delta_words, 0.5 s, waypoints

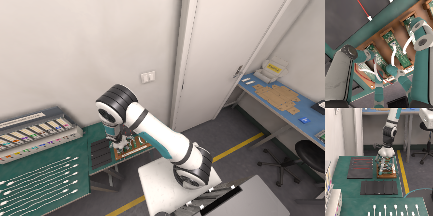R -307 887 338, -4 99 10, 41 11 -91, 34, tips 0 -28 145, 89 -29 145, 14 19 144, -14 19 144, -95 -31 143. Base. Camera 1730, 0 77 63, 100 0 0

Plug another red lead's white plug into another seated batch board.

R left 4 up 19 away 11 tipaway 0 open 11t500497501i521493486m504505502r496505502l483495487 B500500500
